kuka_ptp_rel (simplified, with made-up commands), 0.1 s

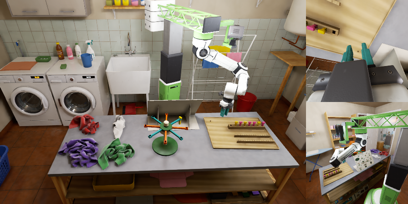R joints -70 66 103 118 -63 -91 -55, 663 27 172, 0 0 -100, 7 -100 0, 26. Torso joints 586. Base. Camera 1481 -978 1074, -74 37 -56, 44 90 0

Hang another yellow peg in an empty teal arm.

PTP_REL {A1 -2.85, A2 -1.38, A3 -0.71, A4 -1.96, A5 0.97, A6 -0.17, A7 -6.08}
SET_torso({t1 -1.5})
